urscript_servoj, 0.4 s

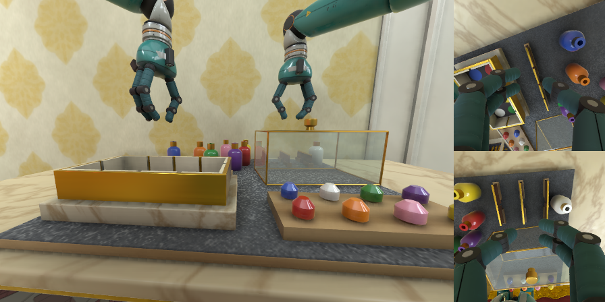R joints 133 44 -81 48 -78 102 -55, 657 -147 965, -1 -1 -100, -1 -100 1, 28, tips 0 -25 146, 12 20 147, -12 20 147. L joints 150 69 -107 96 -60 86 29, 523 192 953, -4 1 -100, 93 -37 -4, 29, tips 0 26 145, 12 -20 147, -12 -20 147. Torso joints 337. Base. Head 5 8. Camera 181 8 918, 99 9 -14, 9 -100 0
servoj([2.3219, 0.7680, -1.4168, 0.8453, -1.3613, 1.7788, -0.9643]) # right
rq_move(198) # right
set_thumb([0.000, -0.025, 0.146]) # right
set_index([0.012, 0.020, 0.147]) # right
set_middle([-0.012, 0.020, 0.147]) # right
servoj([2.6234, 1.2075, -1.8754, 1.6704, -1.0472, 1.4984, 0.4992]) # left
rq_move(196) # left
set_thumb([0.000, 0.026, 0.145]) # left
set_index([0.012, -0.020, 0.147]) # left
set_middle([-0.012, -0.020, 0.147]) # left
set_torso([0.337])
set_base([0.000, 0.000, 0.0000])
set_head([0.0874, 0.1396])

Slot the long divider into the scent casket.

rq_move(202) # right
set_thumb([0.000, -0.022, 0.146]) # right
set_index([0.012, 0.021, 0.147]) # right
set_middle([-0.012, 0.021, 0.147]) # right
servoj([2.5696, 1.1282, -1.9112, 1.6904, -1.0545, 1.3781, 0.8403]) # left
rq_move(223) # left
set_thumb([0.000, 0.022, 0.146]) # left
set_index([0.012, -0.021, 0.147]) # left
set_middle([-0.012, -0.021, 0.147]) # left
set_head([0.0856, 0.1392])
